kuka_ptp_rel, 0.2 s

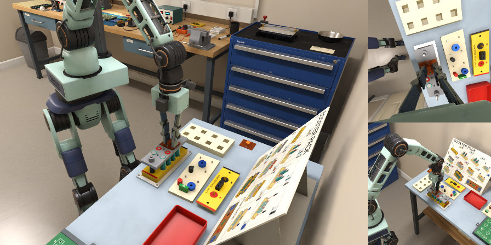R joints -5 34 5 104 -4 43 84, 515 72 946, 0 0 -100, 95 30 0, 21. Torso joints 403. Base. Camera 1076 -355 1488, -63 54 -56, 64 77 3

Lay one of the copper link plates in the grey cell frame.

PTP_REL {A1 -0.05, A2 -0.57, A3 0.03, A4 -0.01, A5 0.07, A6 0.55, A7 0.02}
GRIP(21.8)
